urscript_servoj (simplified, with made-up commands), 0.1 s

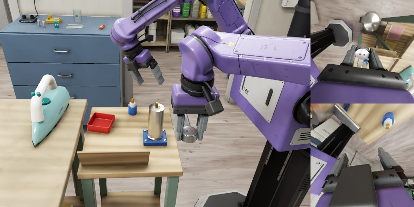R joints 149 5 7 92 30 -103 -6, 443 -215 159, -47 5 -88, 61 -70 -37, 94. L joints 157 40 42 111 -16 -97 -22, 431 192 230, 0 0 -100, 99 -13 0, 41. Torso joints 667. Base. Camera 631 648 623, -20 -82 -54, -98 21 5
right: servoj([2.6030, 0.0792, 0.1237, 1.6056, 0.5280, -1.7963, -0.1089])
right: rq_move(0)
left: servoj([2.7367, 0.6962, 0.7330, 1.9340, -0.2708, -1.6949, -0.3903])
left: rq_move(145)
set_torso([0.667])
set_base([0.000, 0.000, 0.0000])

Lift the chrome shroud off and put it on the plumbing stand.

right: servoj([2.5448, 0.1730, 0.3927, 1.6297, 0.3565, -1.7739, -0.1074])
left: servoj([2.7386, 0.6967, 0.7331, 1.9347, -0.2690, -1.6965, -0.3895])
left: rq_move(172)
set_base([0.000, 0.000, 0.0003])
